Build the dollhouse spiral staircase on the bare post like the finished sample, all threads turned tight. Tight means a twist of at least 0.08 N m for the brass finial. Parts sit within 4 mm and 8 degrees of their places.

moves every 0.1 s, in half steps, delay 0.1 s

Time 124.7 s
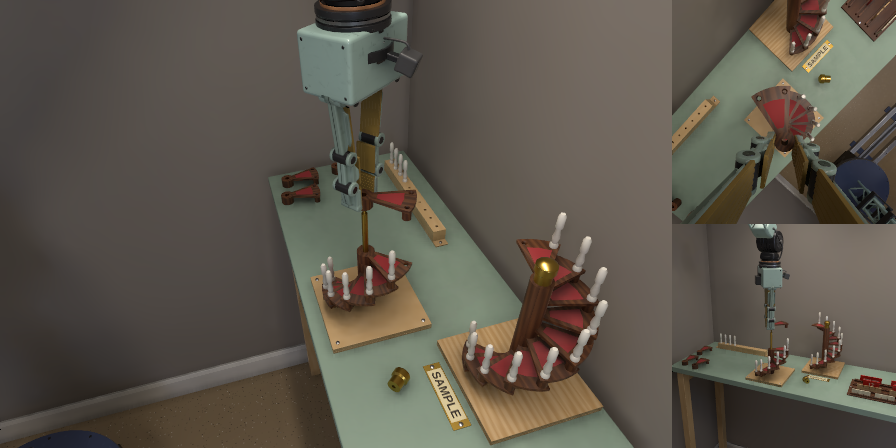C539 R503601393500600500436500423027e414441377

R500520500
R500516500
hold
hold
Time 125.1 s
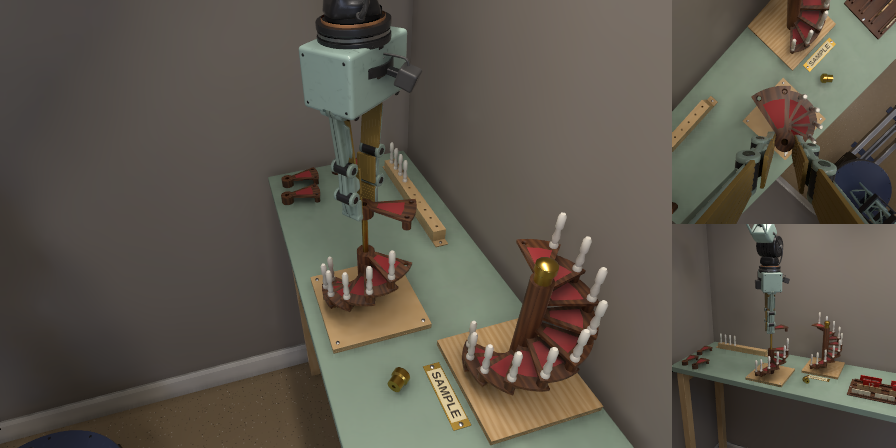C539 R503606393500600500436500423027e416443377

R500500500
hold
R500502500
R498510500
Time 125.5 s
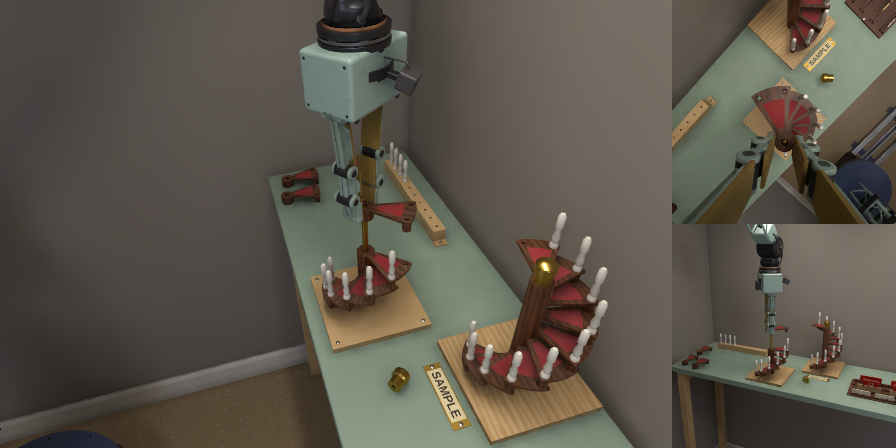C539 R503606393500600500436500423027e416443377

R500524500
R500544500
R500558500
R500562500
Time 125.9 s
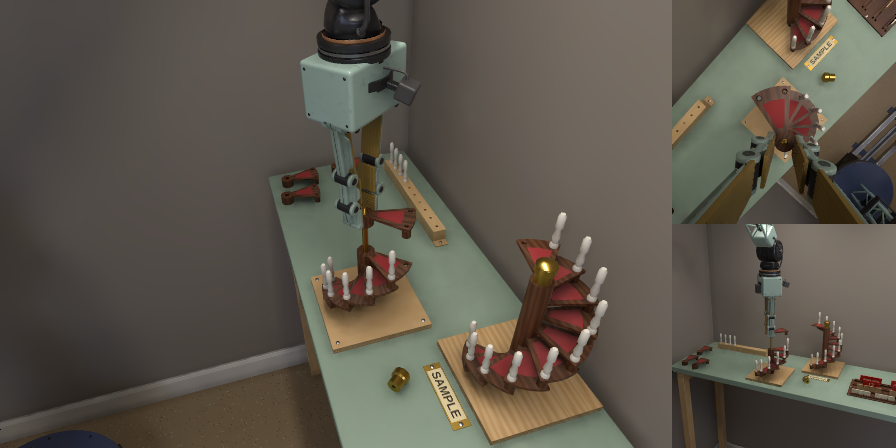C539 R503611393500600500436500423027e419445377

R500556500
R498544500
R500528500500500500517
R500512500
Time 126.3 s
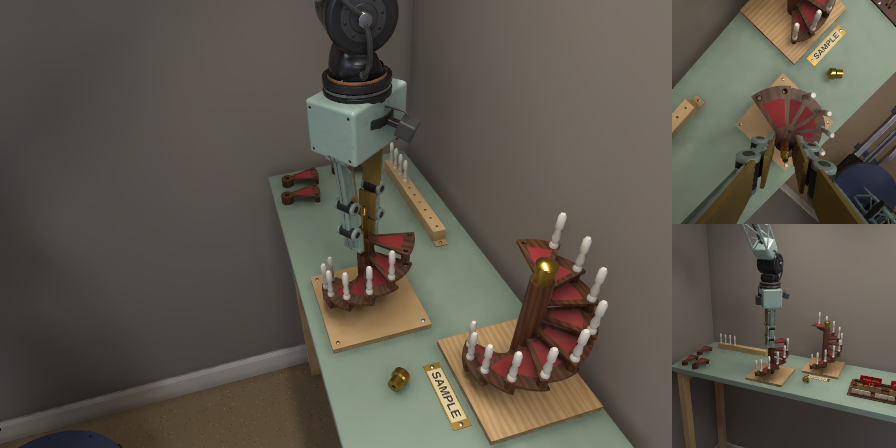C539 R503623393499600500436500423027e424452378

R500504500
hold
hold
hold
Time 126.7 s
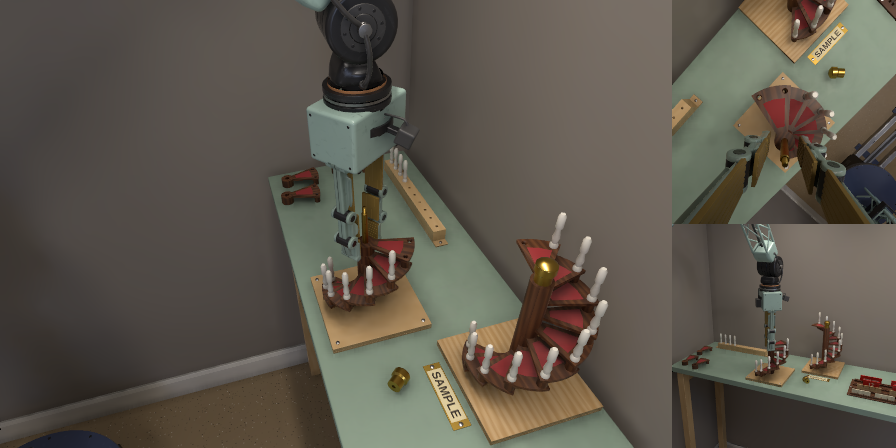C539 R503624393499600500436500423044e425453378

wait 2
R500484500
R500468500
R494456507500504500500
R488460518500508500500
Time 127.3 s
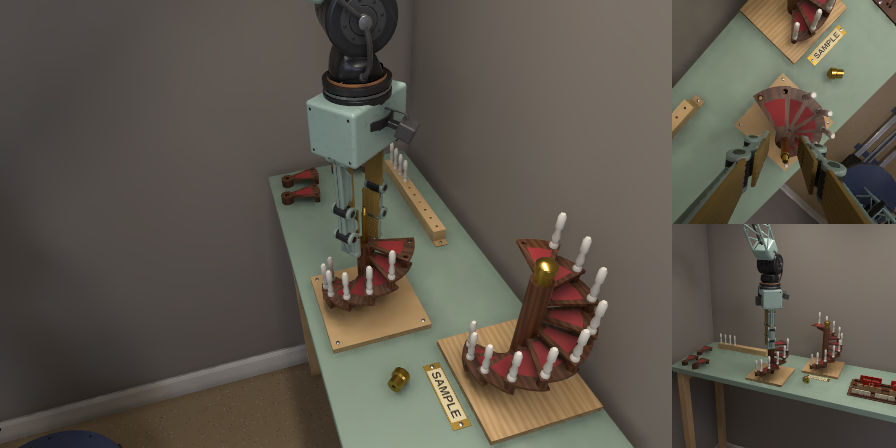C539 R503621393500600500436500423044e423451378

R490472541500514502500
R495486564500518502500
R514502591500520502500
R529508606500522502500
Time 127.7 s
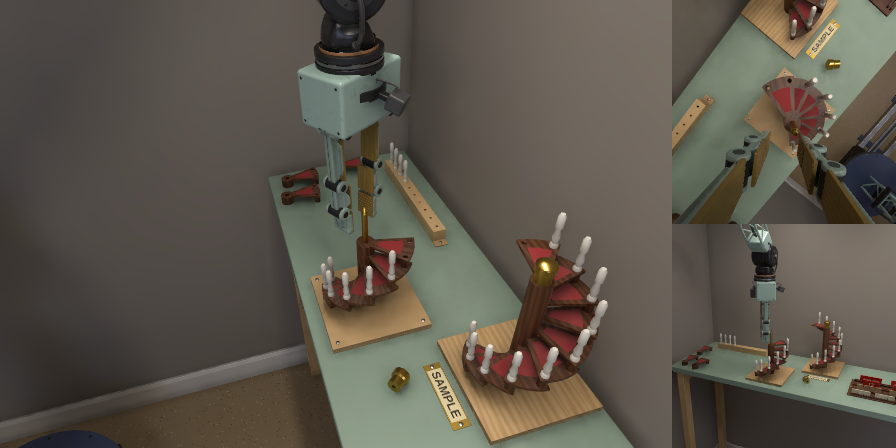C539 R501615403499600500428499431044e420449385

R542510615500524500500
R545514618500524498500
R547516618500522498500
R549516618503520496482
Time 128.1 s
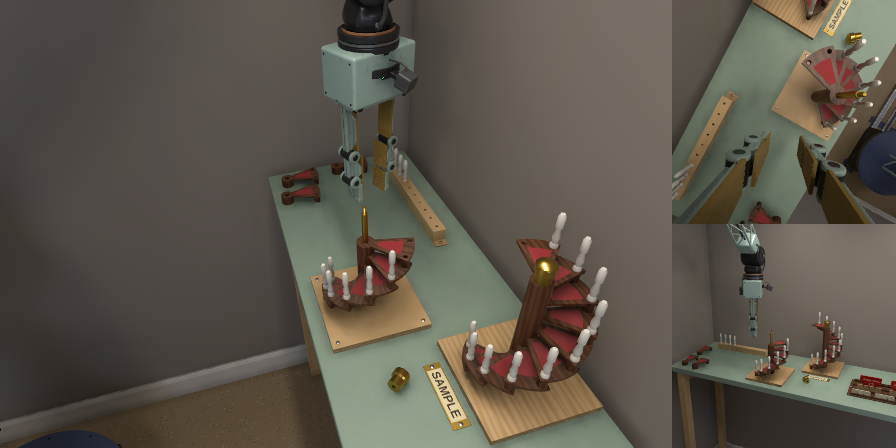C539 R508617424498600499418498442044e423457396

R550518616503520496500
R548518616503522496500
R550520616503522496500
R550524614503520495500
